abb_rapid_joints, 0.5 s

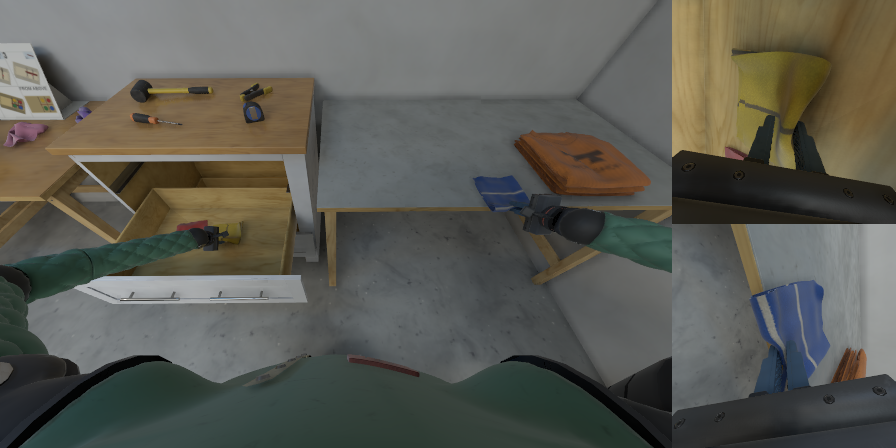R joints 74 97 -104 123 12 -23 -13, 620 -584 819, 82 6 -57, 57 1 82, 8. L joints 42 59 -86 77 35 -22 -35, 749 572 432, 55 0 -84, -84 -1 -55, 24. Torso joints 620. Base. Head 0 53. Camera 132 -1 1371, 60 0 -80, 0 -100 0
T_ROB_R: MoveAbsJ [73.8,96.8,-103.9,122.9,12.0,-23.3,-12.8], vmax, fine, tool0;
T_ROB_R: g_MoveTo 8.2;
T_ROB_L: MoveAbsJ [42.3,59.4,-85.7,77.4,34.9,-22.4,-34.7], vmax, fine, tool0;
T_ROB_L: g_MoveTo 23.9;
Set_torso [620.0];
Set_base [0.0,0.0,0.0];
Set_head [0.0,52.7];

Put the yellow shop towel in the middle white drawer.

T_ROB_R: g_MoveTo 4.1;
T_ROB_L: MoveAbsJ [44.4,64.1,-87.4,84.5,39.3,-26.5,-36.9], vmax, fine, tool0;
T_ROB_L: g_MoveTo 28.9;
Set_head [-0.1,52.6];
